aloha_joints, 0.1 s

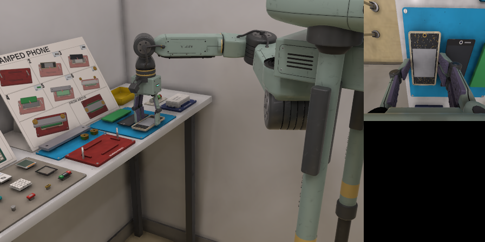R joints 55 100 -87 99 -79 92 -57, 738 -46 852, 0 0 -100, 98 19 0, 57. Torso joints 597. Base. Camera -131 837 1332, 59 -72 -37, -78 -63 -2
[0.967, 1.753, -1.517, 1.731, -1.384, 1.598, -0.989, 0.48, 0.597, 0.000, 0.000, 0.000]

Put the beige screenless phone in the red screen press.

[0.967, 1.767, -1.501, 1.727, -1.368, 1.611, -0.988, 0.41, 0.597, 0.000, 0.000, 0.000]
